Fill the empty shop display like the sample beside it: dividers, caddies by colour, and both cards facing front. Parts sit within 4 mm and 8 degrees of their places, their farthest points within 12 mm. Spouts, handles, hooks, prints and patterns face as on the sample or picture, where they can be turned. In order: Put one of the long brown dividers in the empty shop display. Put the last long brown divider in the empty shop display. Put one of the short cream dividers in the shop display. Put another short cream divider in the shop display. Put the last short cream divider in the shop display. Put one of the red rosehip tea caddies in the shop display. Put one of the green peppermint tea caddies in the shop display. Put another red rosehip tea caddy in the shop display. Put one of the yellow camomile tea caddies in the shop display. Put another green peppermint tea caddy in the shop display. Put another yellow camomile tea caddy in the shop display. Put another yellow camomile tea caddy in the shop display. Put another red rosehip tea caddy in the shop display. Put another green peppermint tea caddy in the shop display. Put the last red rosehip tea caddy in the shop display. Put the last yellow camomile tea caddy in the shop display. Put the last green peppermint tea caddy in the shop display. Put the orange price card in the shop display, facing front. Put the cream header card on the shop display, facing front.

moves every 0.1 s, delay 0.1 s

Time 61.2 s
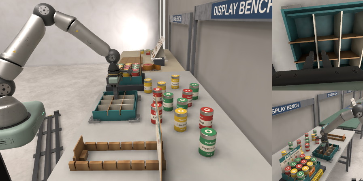C521 R467608486500600500495500400022e394496479

R504468500500499499500
R511466498500497497500
R523471495500495495500
R535481492500493493500
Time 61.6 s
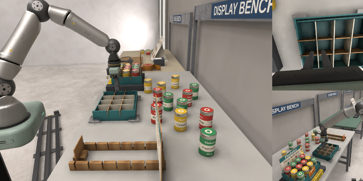C521 R470594485503600500498500400022e390492475

R544491491500491491540
R551496490500490489540
R554499490501489488530e524514496
R555500490501489488500
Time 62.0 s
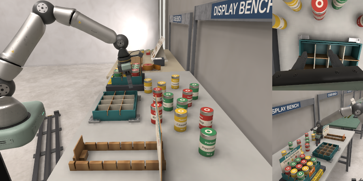C521 R491590482517599502512500401070e397494473

R555500490502489488500
R555500490503489488500
R554500490503489488500
R554499491503489487500
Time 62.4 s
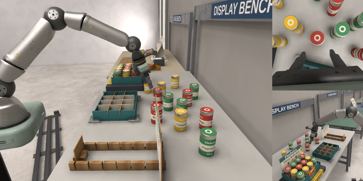C521 R515590478533594510529500404070e410501468

R555500491504489488500
R554500491505489488500
R554500492506489488500
R554500492506488489500
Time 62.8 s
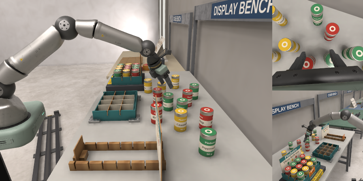C521 R539590475546586523545500411070e424512458

R551501492506489490500
R544501493506491491500
R533499496505493493500
R522500497503495495500
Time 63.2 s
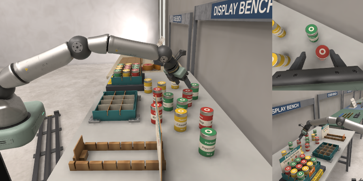C521 R560590472552577537558500418070e438532446

R512500499
hold
R501501500501500499500
R500500500
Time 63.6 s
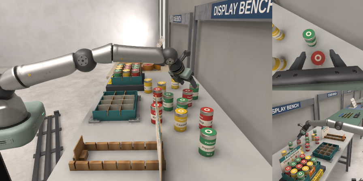C521 R564590472553575540560500420070e443544442

hold
hold
hold
R500507500
R500516500500501500500
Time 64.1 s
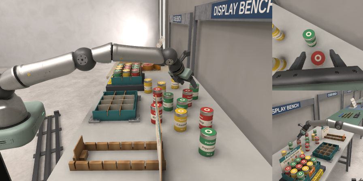C521 R564590472553574541560500420070e442543442

R500524500
R500528501500501500500
R500523500
R500513500
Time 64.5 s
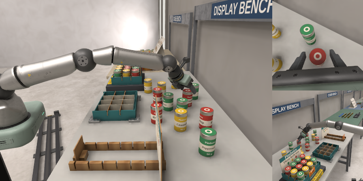C521 R564599472554574540559500420070e443545442

hold
R500501500
R500500500499500500471
hold
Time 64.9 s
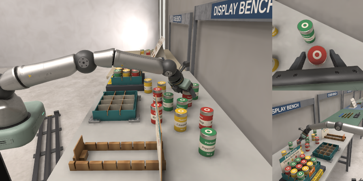C521 R564603472554574540559500419070e443546442

hold
hold
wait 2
R499496500
R498490501
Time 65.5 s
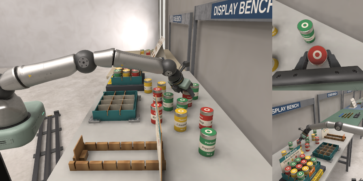C521 R564603472554574539559499419051e443546443

R494479503500498500500
R489471504500495500500e493474503
R481463506501492500500
R473461510500489500500
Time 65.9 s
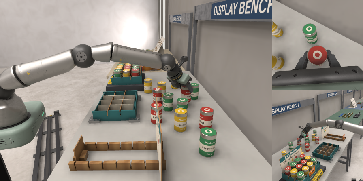C521 R561594473553574541562499422051e441539443

R467462511500487500500
R463467513500485501500
R460476513500484501500
R458485514500484501500
